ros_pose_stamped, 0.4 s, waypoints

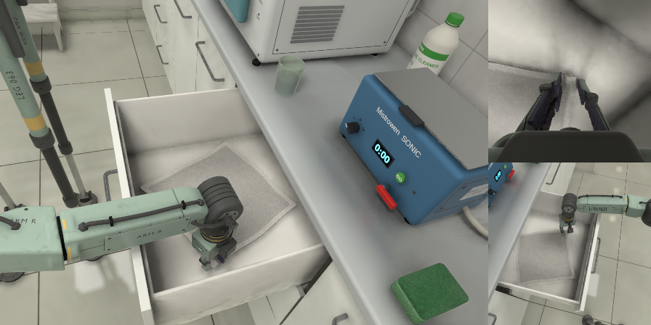R 556 485 647, -2 3 -100, 47 -88 -3, 28. Camera 859 340 1380, -58 33 -75, 34 93 14
pose: {position: {x: 0.5557, y: 0.4850, z: 0.6471}, orientation: {x: -0.971, y: -0.240, z: 0.005, w: 0.017}}
gripper: {position: 0.0281}

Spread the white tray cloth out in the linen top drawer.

pose: {position: {x: 0.5517, y: 0.4926, z: 0.6448}, orientation: {x: -0.971, y: -0.240, z: 0.005, w: 0.018}}
gripper: {position: 0.0150}
